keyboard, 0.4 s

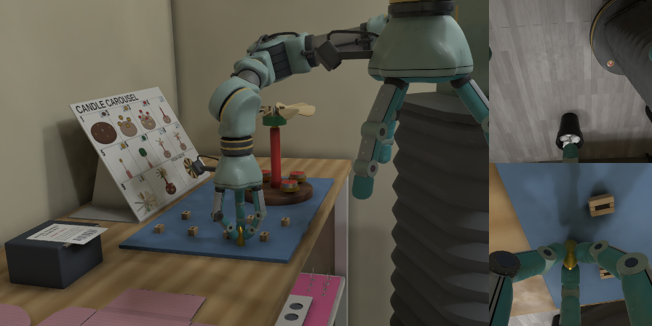R -22 350 943, 0 100 0, 87 0 50, 9, tips 0 -13 146, 11 6 146, -11 6 146. L 168 134 521, 0 100 0, -15 0 99, 142, tips 0 82 147, 71 -41 147, -71 -41 147. Base. Camera 389, -1 23 97, 100 4 0

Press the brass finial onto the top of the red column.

R> d2 r63 w4 z6
